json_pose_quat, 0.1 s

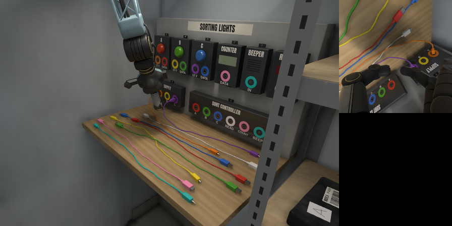R 770 180 114, 47 23 -85, 42 79 44, 22, tips 0 -24 158, 30 122 159, 0 21 160, -30 125 156. Camera 255 -535 447, 57 71 -40, 79 -62 3
{"arm": {"position": [0.770, 0.180, 0.114], "rotation": [0.202, 0.265, 0.925, 0.181], "gripper": 0.022, "thumb": [0.000, -0.024, 0.158], "index": [0.030, 0.122, 0.159], "middle": [0.000, 0.021, 0.160], "ring": [-0.030, 0.125, 0.156]}}

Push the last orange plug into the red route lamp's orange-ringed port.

{"arm": {"position": [0.759, 0.127, 0.102], "rotation": [0.203, 0.336, 0.909, 0.137], "index": [0.030, 0.126, 0.155], "ring": [-0.030, 0.124, 0.156]}}
